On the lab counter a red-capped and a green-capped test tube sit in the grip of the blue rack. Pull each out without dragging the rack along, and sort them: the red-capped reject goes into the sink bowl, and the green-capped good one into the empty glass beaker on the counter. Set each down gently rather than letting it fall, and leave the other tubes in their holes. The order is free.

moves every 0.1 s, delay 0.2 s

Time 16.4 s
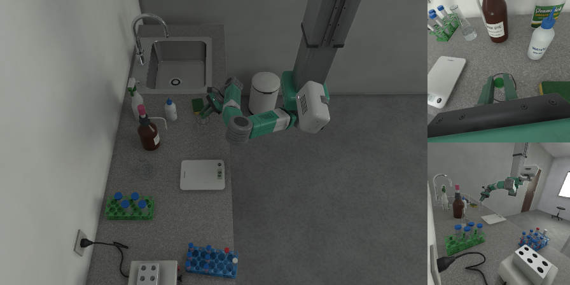C555 R483822516430565470461500592020e525763450

R500509500
R500507500
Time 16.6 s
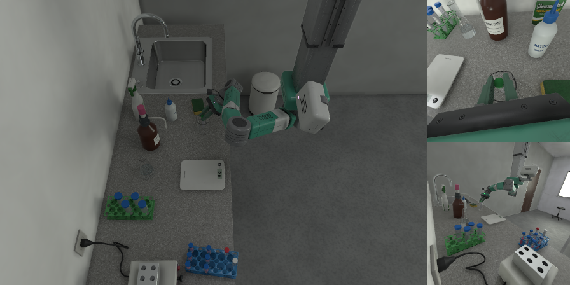C555 R483825516430565470461500592020e525765450

R500505500
R500504500500500500510
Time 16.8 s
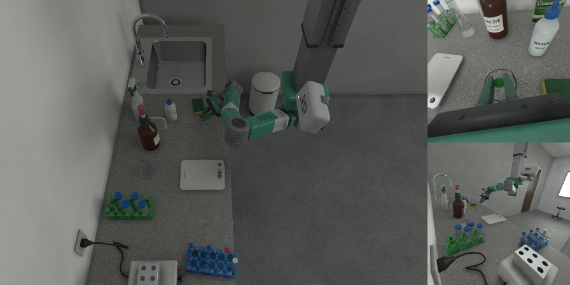C555 R483827516430565470461500592020e524766450

R500503500500500500507
hold
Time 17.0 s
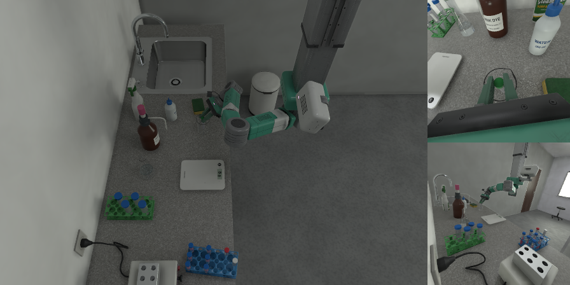C555 R483829516430565470461500592020e524767450

R500500500
hold
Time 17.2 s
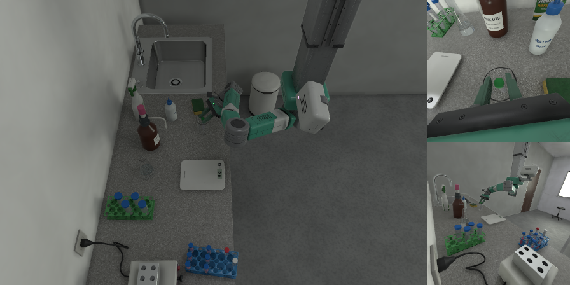C555 R483829516430565470461500592030e524767450

hold
hold
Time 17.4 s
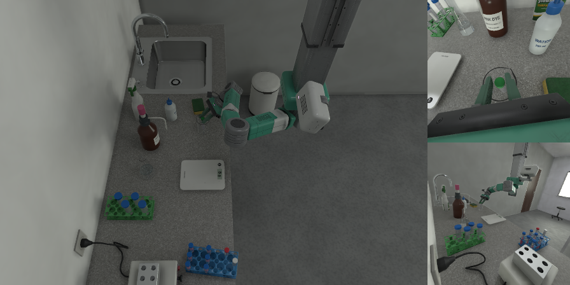C555 R483829516430565470461500592027e524767450

hold
hold
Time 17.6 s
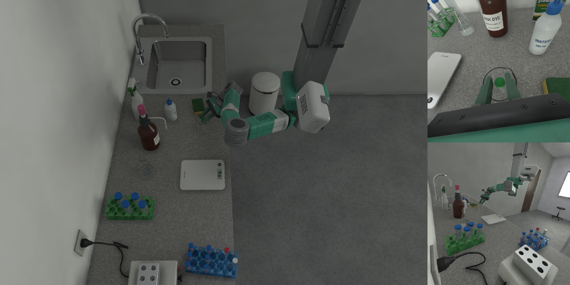C555 R483829516430565470461500592027e524767450

R500495500
R500489500
R500480500
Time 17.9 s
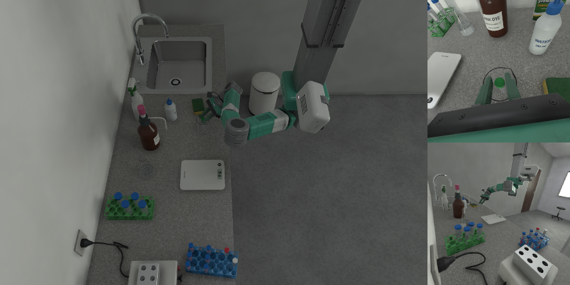C555 R483829516430565470461500592027e524767450

R500471500
R500462500
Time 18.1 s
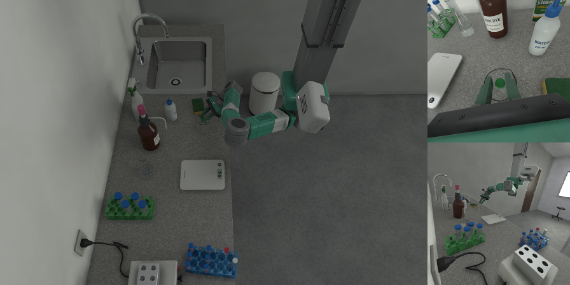C555 R483827516430565470461500592027e524766450

R500457500501500499500e512477495
R500460500501500498500
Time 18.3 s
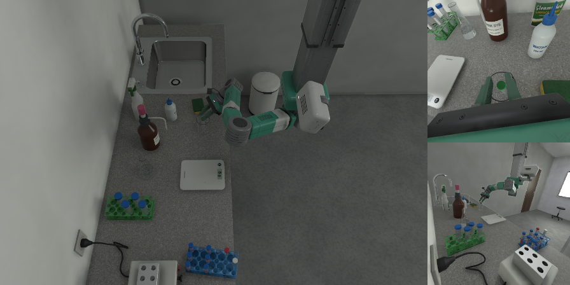C555 R483821516430565470461500592027e525764449

R500467499501500498500
R500477500501500498500
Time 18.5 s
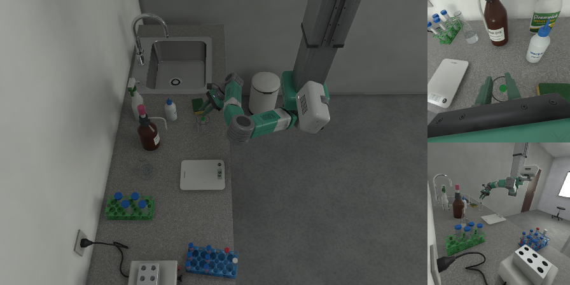C555 R483810516431566471461499592027e529757448

R500486500
R500494500500500499500
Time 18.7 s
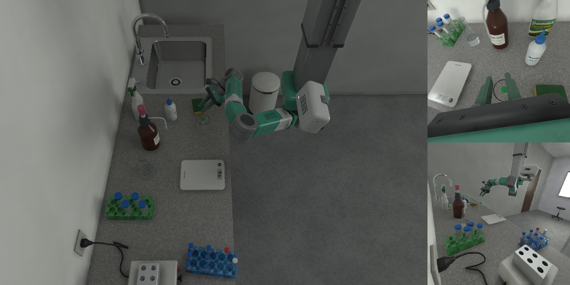C555 R483804516432567471461499592027e531755447

hold
hold
